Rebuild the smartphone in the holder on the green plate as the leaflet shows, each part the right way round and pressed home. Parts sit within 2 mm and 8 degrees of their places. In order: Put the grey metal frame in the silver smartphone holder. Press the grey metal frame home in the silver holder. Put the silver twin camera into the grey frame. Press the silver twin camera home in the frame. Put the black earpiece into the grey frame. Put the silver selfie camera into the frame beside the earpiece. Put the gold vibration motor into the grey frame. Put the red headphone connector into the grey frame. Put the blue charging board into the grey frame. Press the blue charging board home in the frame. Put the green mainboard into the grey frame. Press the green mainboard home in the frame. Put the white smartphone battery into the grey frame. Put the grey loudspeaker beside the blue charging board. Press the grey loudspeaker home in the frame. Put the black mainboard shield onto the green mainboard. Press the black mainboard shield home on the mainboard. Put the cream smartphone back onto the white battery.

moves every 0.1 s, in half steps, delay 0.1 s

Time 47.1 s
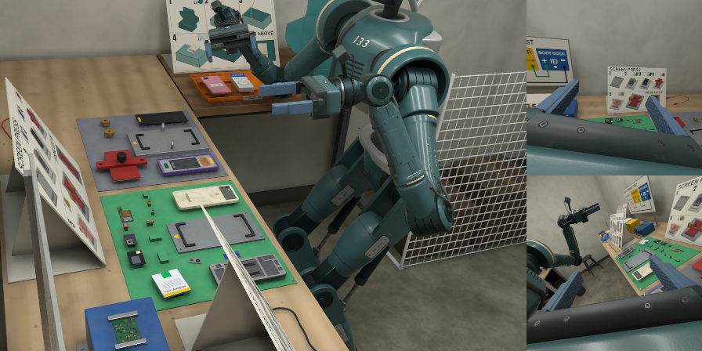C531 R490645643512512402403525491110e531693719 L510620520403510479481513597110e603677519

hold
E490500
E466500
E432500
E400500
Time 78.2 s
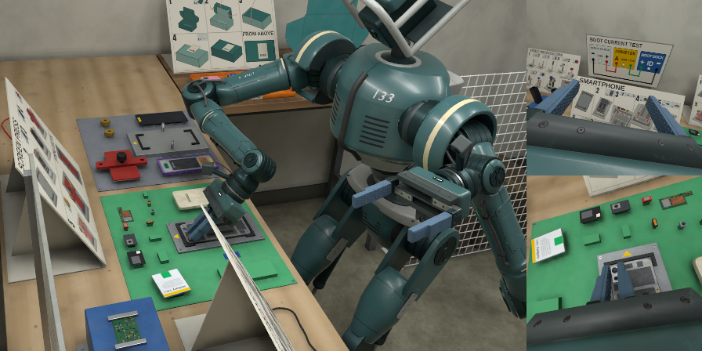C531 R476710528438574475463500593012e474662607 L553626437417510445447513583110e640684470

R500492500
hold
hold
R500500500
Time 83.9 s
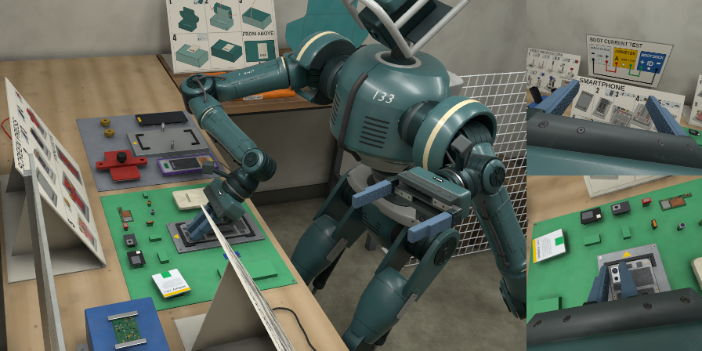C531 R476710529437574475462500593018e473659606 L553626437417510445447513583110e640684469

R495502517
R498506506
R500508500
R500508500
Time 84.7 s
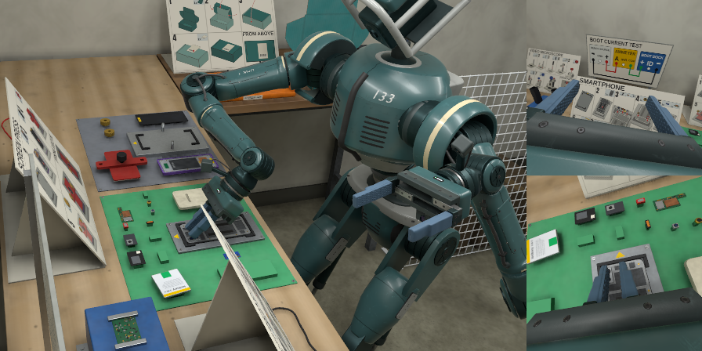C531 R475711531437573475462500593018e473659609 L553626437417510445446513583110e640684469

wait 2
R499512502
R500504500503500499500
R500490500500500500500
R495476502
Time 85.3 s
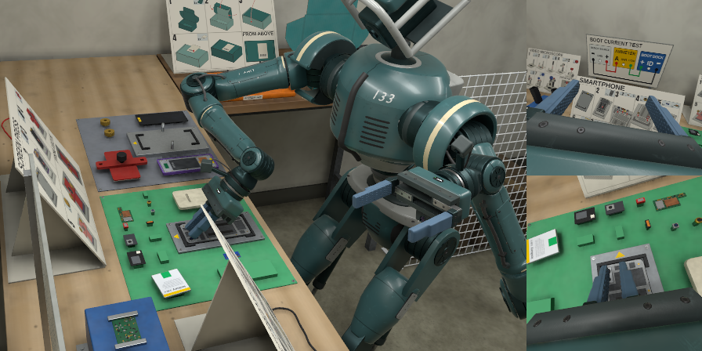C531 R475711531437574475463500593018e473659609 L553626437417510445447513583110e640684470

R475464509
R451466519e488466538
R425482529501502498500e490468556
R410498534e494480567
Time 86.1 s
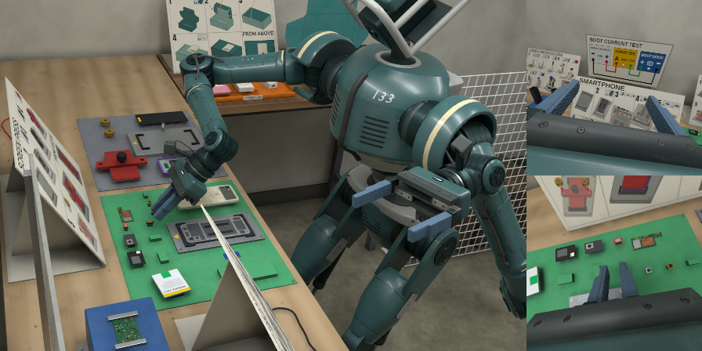C531 R453706540437574475463500593018e470652625 L553626437417510445447513583110e640684470

R490508504
R497504501
hold
hold
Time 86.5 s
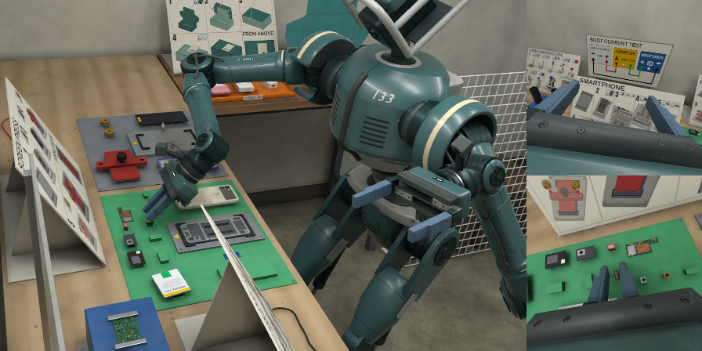C531 R450708541437574475463500593018e471652627 L553626437417510445447513583110e640684469

R500508500
R500514500
R500516500
R500512500
R500508500
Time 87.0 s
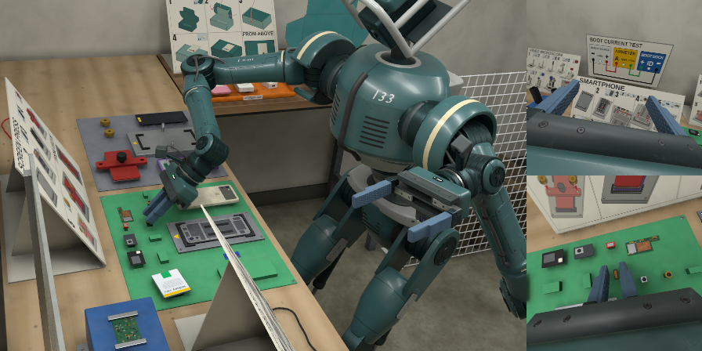C531 R450710541437574475463500593018e471653627 L553626437417510445447513583110e640684469

R501506498
hold
R500500500
R499498502500500500482
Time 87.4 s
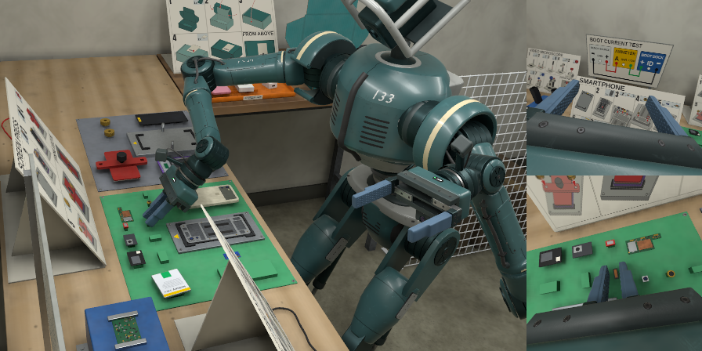C531 R450712541437574475463500593018e471654626 L553626437417510445447513583110e640684469

hold
R500500500
hold
hold
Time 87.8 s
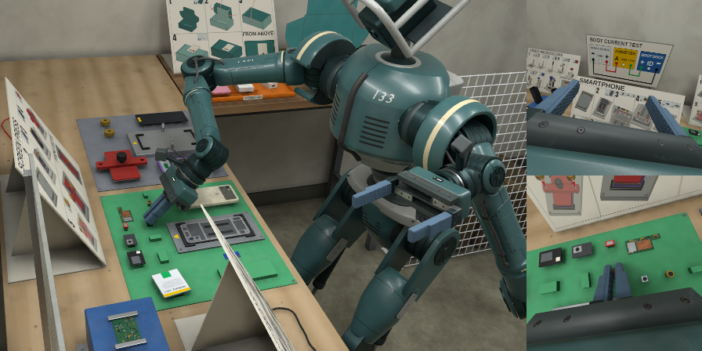C531 R450712541437574475463500593006e471654626 L553626437417510445447513583110e640684470

hold
R500488500500496500500
R503476499500490500500
R510468496500474500500
R521470491500454500500
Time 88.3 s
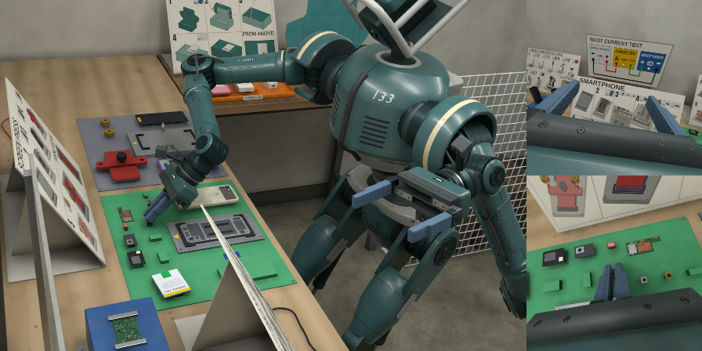C531 R450709541438574473460500592006e471653628 L553626437417510445447513583110e640684470

R532476485501438498500
R540484482501428498500e507472555
R544494484500426500500e508470549
R543498485498424499500e508472534
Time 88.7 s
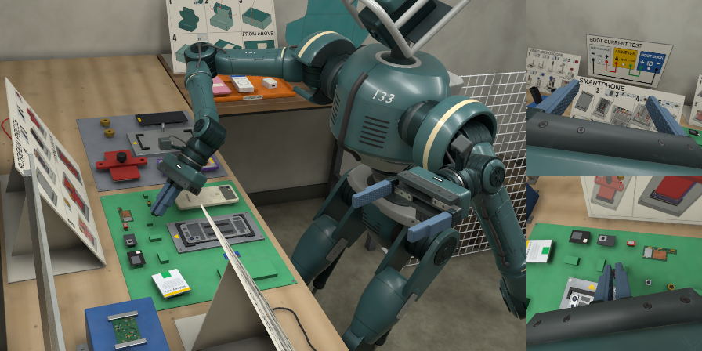C531 R456704538455575451426500568006e472648638 L553626437417510445447513583110e640684470

R544502484501422498500e503470523
R541502485501424498500e498458506
R537504485498432499500e494460489
R532506485497438501500e493480480
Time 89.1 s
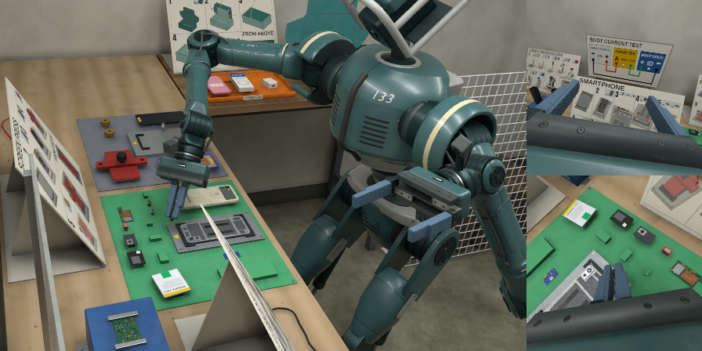C531 R465704535487575435402500519006e472641642 L553626437417510445447513583110e640684469

R532512485500442500500e494510478
R533518488500446500500e495528476
R530520491498456499500e496528479
R520518493498470499500e498526484
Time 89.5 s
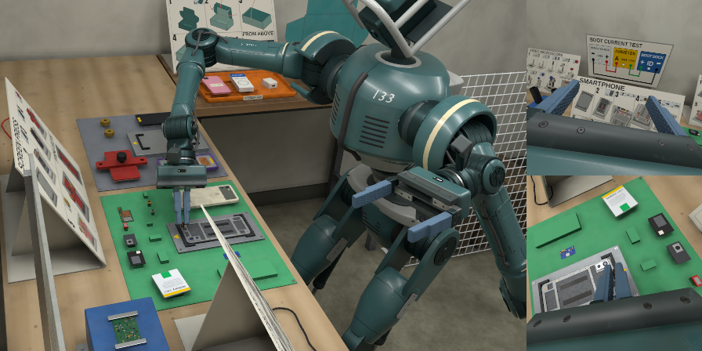C531 R471707532514575435402500478006e471641638 L553626437417510445447513583110e640684470

R510514496500484500500e498516488
R503510499
hold
hold
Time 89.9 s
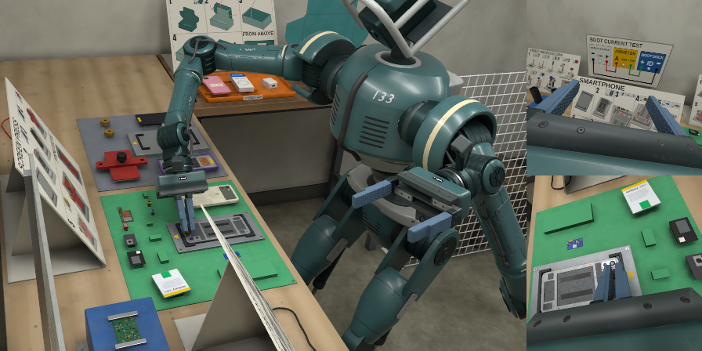C531 R474710531524574437406500465006e471644636 L553626437417510445447513583110e640684469

R500502500
R500504500
R500506500
R500506500
R500506500
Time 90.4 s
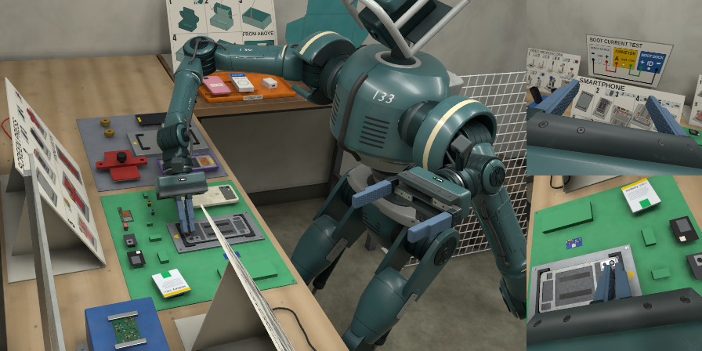C531 R474711531523574437406500465006e471645635 L553626437417510445447513583110e640684469

hold
R500504500
R500504500
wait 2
R500504500502500501510
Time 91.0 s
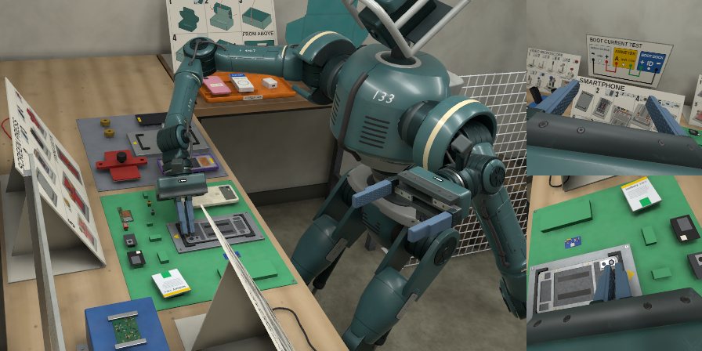C531 R474711531523574437406500465006e471645635 L553626437417510445447513583110e640684469

R500504500502500501507
hold
R499504502500500500500
R499496502
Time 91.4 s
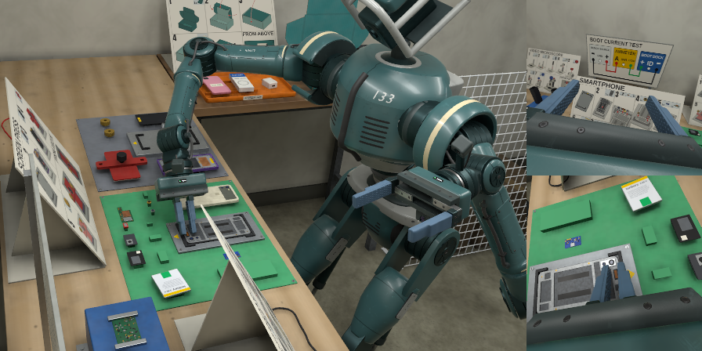C531 R474711531523575438406500465012e471645635 L553626437417510445447513583110e640684469

R499480502
R487464510496498498500
R469458528494498498500
R444470550493498497508
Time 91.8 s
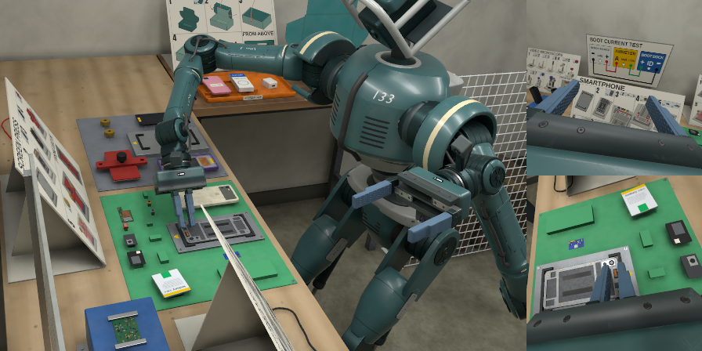C531 R472707533524573437407500464013e471644637 L553626437417510445447513583110e640684469

R427484567489498495500
R425504571487496495500
R433516561489498495500
R451520545494498498500
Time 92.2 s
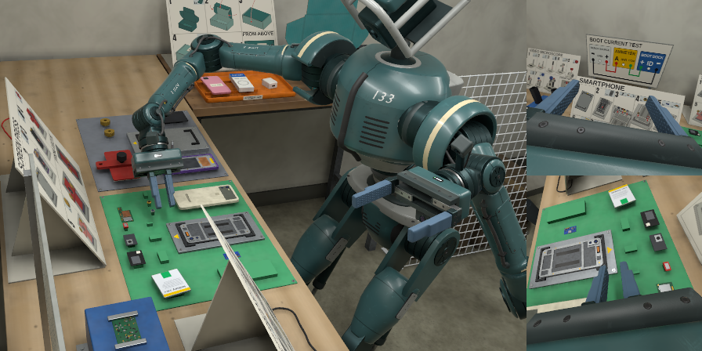C531 R458705547527568432407500462021e475647648 L553626437417510445447513583110e640684469

R469518528
R486514514498500499500
R494508504
R497502501500500500500
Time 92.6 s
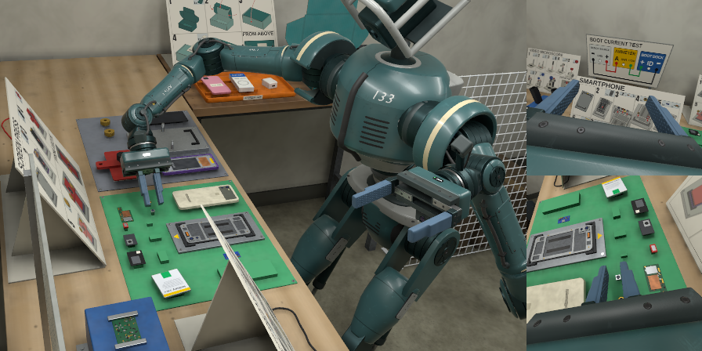C531 R452708552528566431407500462021e476650650 L553626437417510445447513583110e640684469

hold
R500500500
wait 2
R500506500500502500500
R500514500500506500500
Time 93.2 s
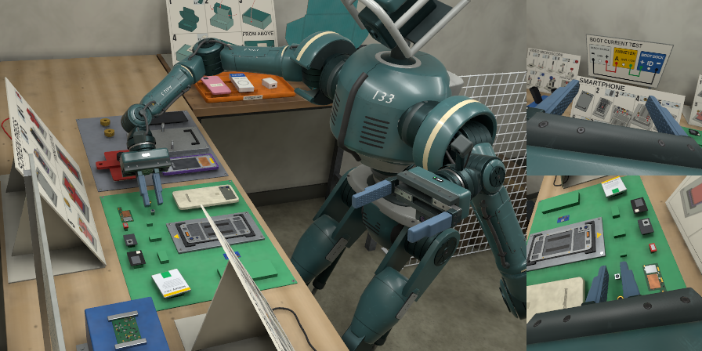C531 R452708552528566431407500462021e476650649 L553626437417510445447513583110e640684469

R500516500
R500514500
R498508499500502500500
R498506499
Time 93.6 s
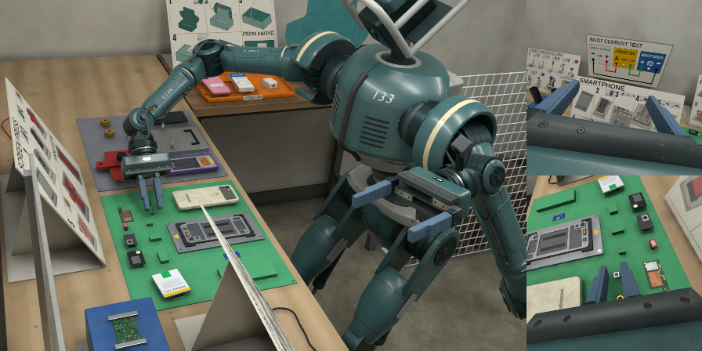C531 R452711552526566430407500464021e476651650 L553626437417510445447513583110e640684469

R500502500
hold
R500500500500500500486
hold
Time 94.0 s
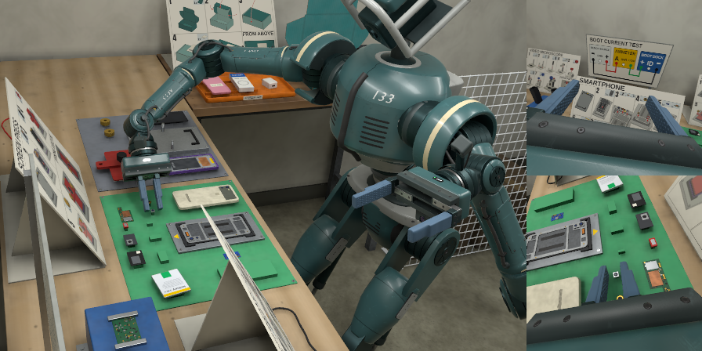C531 R451712552526566430406500465020e476651650 L553626437417510445447513583110e640684469

hold
hold
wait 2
R500486500e499488502
R503474497e498482504
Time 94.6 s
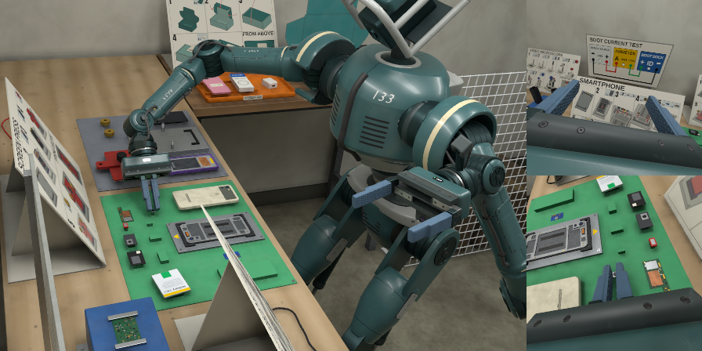C531 R451712552526566430406500465008e476651650 L553626437417510445447513583110e640684469

R521464485
R543466470
R563478453
R576494443500498500500
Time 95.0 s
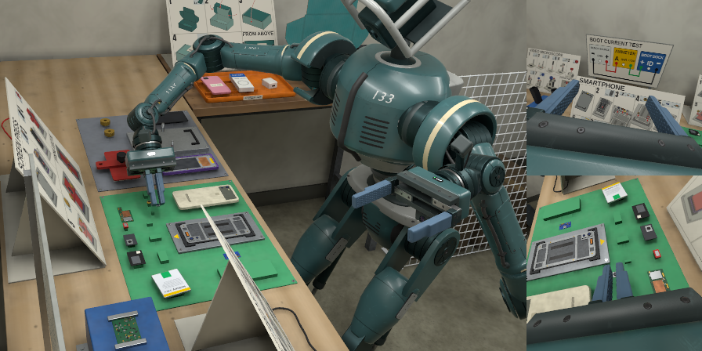C531 R456705549526566430406500465008e476647650 L553626437417510445447513583110e640684469

R570510447
R554524458
R534526475
R515522489
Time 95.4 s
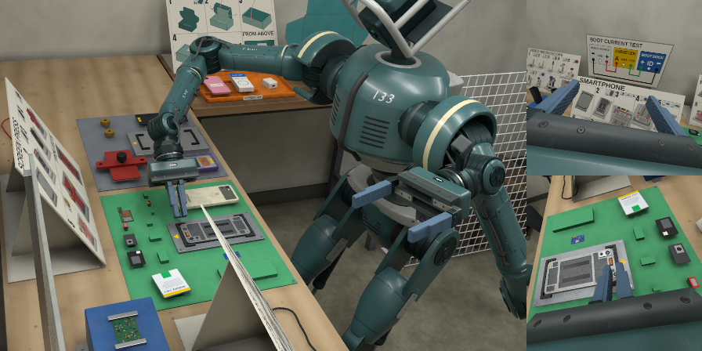C531 R470707538526566430407500464008e474648645 L553626437417510445446513583110e640684469

R505512498
R501506498
hold
R500500500
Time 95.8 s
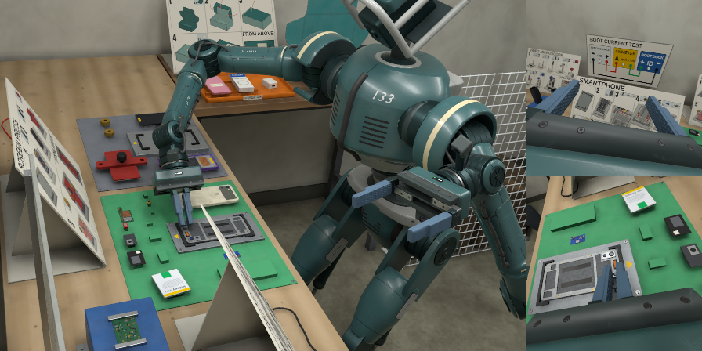C531 R472710537527566430407500464008e474649644 L553626437417510445447513583110e640684469

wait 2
R500502500
R500504500
R500506500
R500506500
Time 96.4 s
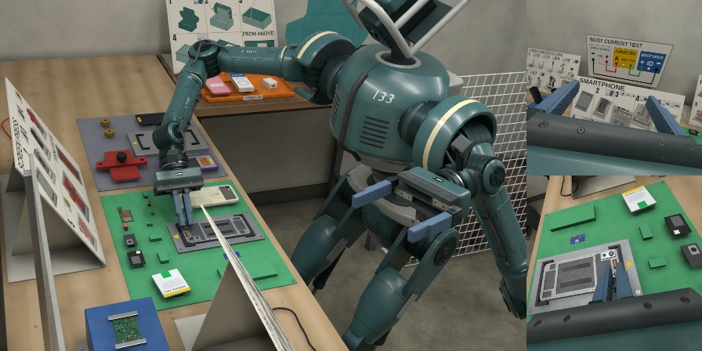C531 R472710537527566430407500464008e474649644 L553626437417510445447513583110e640684469

R500506500
R500506500
R500504500
R500504500502500501500
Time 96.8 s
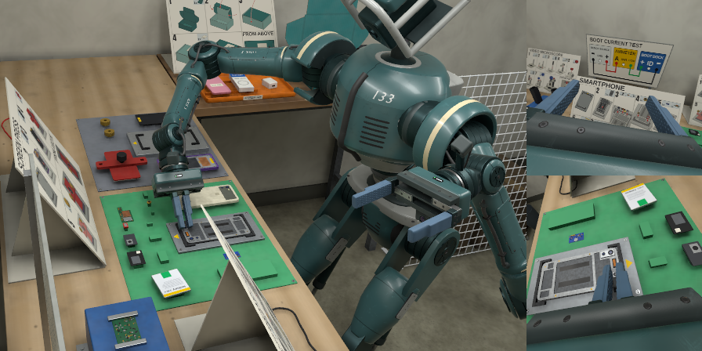C531 R472711537527566430407500464008e474650644 L553626437417510445447513583110e640684469

hold
hold
R502504501500500500505
hold
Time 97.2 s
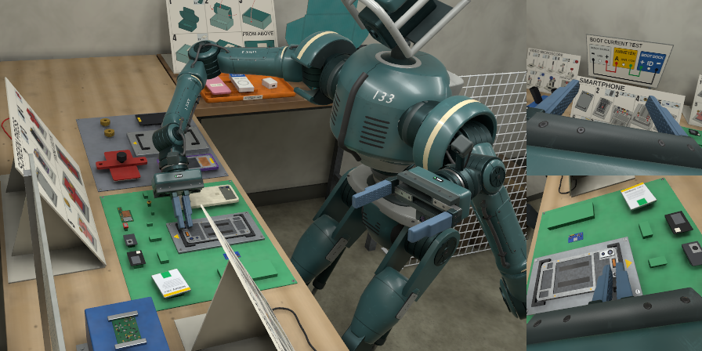C531 R472711537526566430407499464008e474650643 L553626437417510445447513583110e640684469

hold
hold
R500502500
R499488502500504500500
R494470504502510501500e500472511
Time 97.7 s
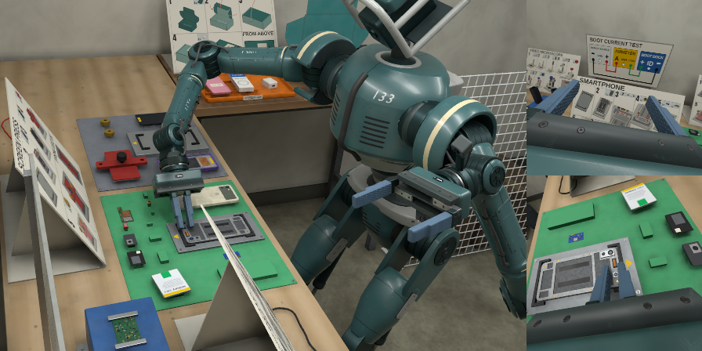C531 R472711537526566430407499464013e474650644 L553626437417510445447513583110e640684469

R476460520504530502500e506452533
R459464537506552500510
R456478542506558500500
R460490538504554500500e516476535 Le499500502
